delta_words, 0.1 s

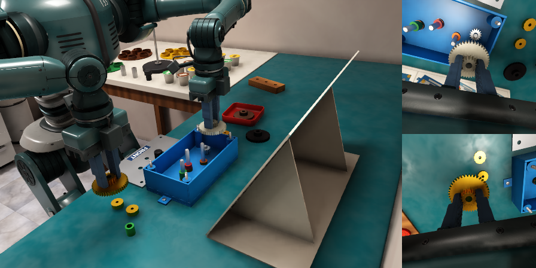R -200 367 517, -1 100 1, 54 0 84, 23. L 1 368 726, 0 100 1, 49 0 87, 22. Base. Camera 487, -3 49 87, 100 7 0

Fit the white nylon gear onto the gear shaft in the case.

R up 1 close 8 L left 24 down 11 near 19 cw 2 close 4 B500500500
